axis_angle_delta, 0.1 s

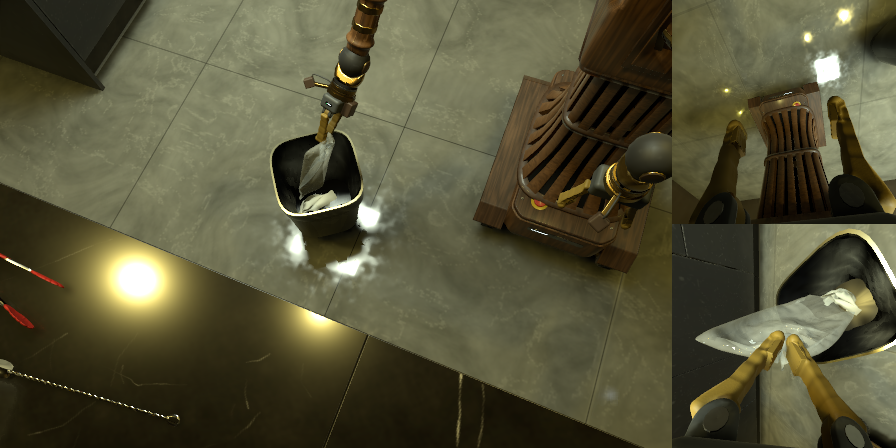R 357 -659 455, 61 -18 -77, -74 19 -64, 2. L 427 -59 673, 0 0 -100, 0 -100 0, 100. Camera 905 -307 1582, -29 -19 -94, -39 92 -7

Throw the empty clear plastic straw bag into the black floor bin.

right position: -0.2 -0.6 -6.8; rotation: 0.75 0.64 0.18 0.6; gripper: 0.4
left position: 0.0 0.0 0.0
